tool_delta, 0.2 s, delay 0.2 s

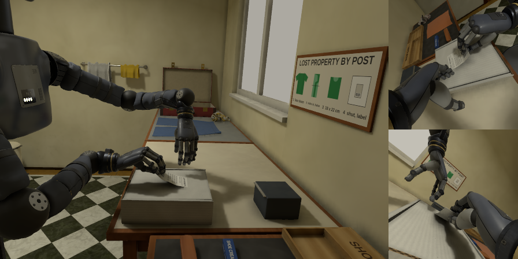R -94 325 770, 82 58 4, 57 -82 3, 0, tips 16 42 123, 21 52 125, 3 53 125, -12 53 120, -28 50 110. L -42 312 886, -14 98 12, -27 -15 95, 78, tips 15 0 124, 21 -94 126, 4 -93 125, -12 -94 121, -27 -93 108. Base. Camera 442, 1 23 97, 100 -5 0

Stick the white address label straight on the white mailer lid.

R500486504499500501500t501511496i499489495m500495498l500500500 L505492500497499510501t500500500i500500500r500501501l500499499 B500500500
